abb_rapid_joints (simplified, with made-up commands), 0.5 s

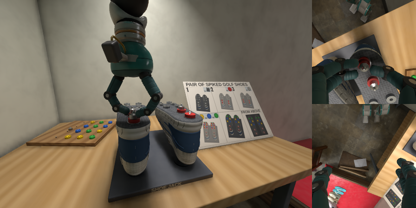R joints 106 60 -48 105 110 -114 -14, 412 -152 346, 0 0 -100, 1 100 0, 126, tips 0 -75 146, 12 74 147, -12 74 147. L joints 149 -24 132 143 78 76 41, 295 267 184, 0 0 -100, -56 83 0, 20, tips 0 19 130, 12 -18 131, -12 -18 131. Torso joints 456. Base. Head 46 11. Camera 171 67 256, 68 70 -19, 72 -70 0
T_ROB_R: MoveAbsJ [105.9,59.9,-48.4,104.8,110.3,-114.4,-14.3], v10, fine, tool0;
T_ROB_R: g_MoveTo 126.1;
T_ROB_R: Set_thumb [0.0,-74.9,145.6];
T_ROB_R: Set_index [11.5,73.6,146.7];
T_ROB_R: Set_middle [-11.5,73.6,146.7];
T_ROB_L: MoveAbsJ [149.1,-23.9,132.1,143.0,77.9,76.2,41.5], v10, fine, tool0;
T_ROB_L: g_MoveTo 19.5;
T_ROB_L: Set_thumb [0.0,19.1,129.6];
T_ROB_L: Set_index [11.5,-17.5,130.9];
T_ROB_L: Set_middle [-11.5,-17.5,130.7];
Set_torso [455.9];
Set_base [0.0,0.0,0.0];
Set_head [45.7,11.1];

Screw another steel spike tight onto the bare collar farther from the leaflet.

T_ROB_R: MoveAbsJ [105.7,59.9,-48.4,104.8,110.2,-114.4,-14.4], v10, fine, tool0;
T_ROB_L: MoveAbsJ [148.8,-23.7,132.1,143.0,78.1,76.3,107.5], v10, fine, tool0;
T_ROB_L: g_MoveTo 19.4;
T_ROB_L: Set_thumb [0.0,19.6,129.5];
T_ROB_L: Set_index [11.5,-17.7,130.8];
T_ROB_L: Set_middle [-11.5,-17.7,130.6];
Set_base [0.1,0.2,0.0];
